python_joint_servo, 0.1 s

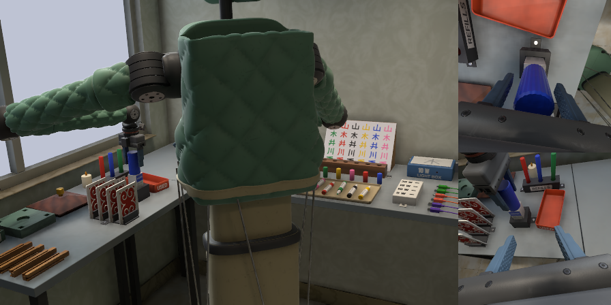R joints 54 36 -80 131 34 -56 -145, 569 103 231, 37 66 -65, 87 -49 0, 66. L joints 58 63 -77 124 69 -85 -170, 597 294 158, 0 0 -100, -77 -64 0, 70. Torso joints 875. Base. Camera -1462 374 771, 93 -22 -28, -24 -97 -5
right.servo_j([0.947, 0.632, -1.391, 2.283, 0.596, -0.985, -2.533])
right.gripper.move(0.066)
left.servo_j([1.008, 1.093, -1.341, 2.161, 1.201, -1.483, -2.960])
left.gripper.move(0.070)
torso.move(0.875)
base.move(0.000, 0.000, 0.000)

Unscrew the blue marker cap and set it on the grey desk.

left.servo_j([1.004, 1.092, -1.343, 2.159, 1.196, -1.479, -2.959])
